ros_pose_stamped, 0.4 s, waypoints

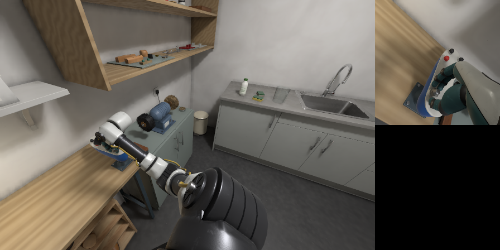R 557 -372 1025, 0 -1 -100, 100 1 0, 22, tips 14 28 125, 23 65 125, 6 65 125, -10 40 66, -21 39 59. Base. Camera 28 -85 1535, 31 -74 -60, -92 -39 1
pose: {position: {x: 0.5572, y: -0.3721, z: 1.0253}, orientation: {x: 0.702, y: 0.712, z: -0.005, w: 0.004}}
gripper: {position: 0.0220}
thumb: {thumb_x: 0.0145, thumb_y: 0.0281, thumb_z: 0.1249}
index: {index_x: 0.0234, index_y: 0.0653, index_z: 0.1253}
middle: {middle_x: 0.0058, middle_y: 0.0651, middle_z: 0.1250}
ring: {ring_x: -0.0098, ring_y: 0.0401, ring_z: 0.0655}
little: {little_x: -0.0215, little_y: 0.0393, little_z: 0.0593}
base: {forward: 0.0000, left: 0.0000, turn_left: 0.000}

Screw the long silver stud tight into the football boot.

pose: {position: {x: 0.5582, y: -0.3723, z: 1.0254}, orientation: {x: 0.353, y: 0.935, z: 0.003, w: -0.001}}
gripper: {position: 0.0216}
thumb: {thumb_x: 0.0146, thumb_y: 0.0282, thumb_z: 0.1249}
index: {index_x: 0.0239, index_y: 0.0651, index_z: 0.1253}
middle: {middle_x: 0.0058, middle_y: 0.0646, middle_z: 0.1249}
ring: {ring_x: -0.0098, ring_y: 0.0401, ring_z: 0.0658}
little: {little_x: -0.0213, little_y: 0.0394, little_z: 0.0594}
base: {forward: 0.0000, left: 0.0001, turn_left: 0.000}
